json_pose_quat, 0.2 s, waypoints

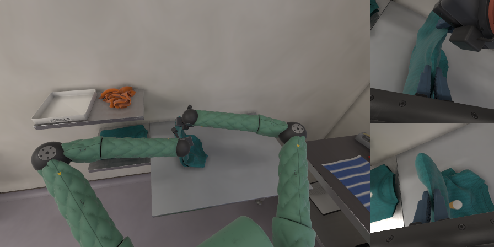R 836 51 215, 57 17 -80, 5 -98 -18, 8. L 712 54 211, 77 -12 -62, 5 -97 24, 8. Base. Camera 33 123 966, 73 -9 -67, -10 -99 2
{"right": {"position": [0.836, 0.051, 0.215], "rotation": [0.092, -0.950, 0.005, -0.300], "gripper": 0.008}, "left": {"position": [0.712, 0.054, 0.211], "rotation": [0.100, 0.898, 0.074, 0.423], "gripper": 0.008}, "base": [0.000, 0.000, 0.000]}

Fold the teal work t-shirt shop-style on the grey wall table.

{"right": {"position": [0.836, 0.023, 0.245], "rotation": [0.091, -0.950, 0.005, -0.299], "gripper": 0.004}, "left": {"position": [0.712, 0.027, 0.242], "rotation": [0.096, 0.899, 0.073, 0.421], "gripper": 0.005}}
